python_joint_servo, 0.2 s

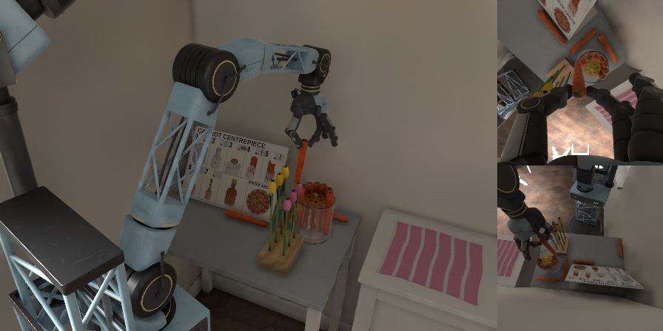R joints -4 25 -1 80 0 75 29, 766 43 1135, 0 0 -100, 90 -43 0, 18, tips 0 -22 175, 30 95 176, 0 19 177, -30 95 177. Torso joints 414. Base. Camera -316 -678 1806, 64 57 -51, 68 -74 2
arm.servo_j([-0.069, 0.440, -0.011, 1.389, 0.005, 1.314, 0.501])
arm.gripper.move(0.018)
arm.move_thumb(0.000, -0.022, 0.175)
arm.move_index(0.030, 0.095, 0.176)
arm.move_middle(0.000, 0.019, 0.177)
arm.move_ring(-0.030, 0.095, 0.177)
torso.move(0.414)
base.move(0.000, 0.000, 0.000)

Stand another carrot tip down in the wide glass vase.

arm.servo_j([-0.071, 0.471, -0.092, 1.341, 0.039, 1.330, 0.788])
arm.gripper.move(0.003)
arm.move_thumb(0.000, -0.017, 0.173)
arm.move_middle(0.000, 0.011, 0.174)
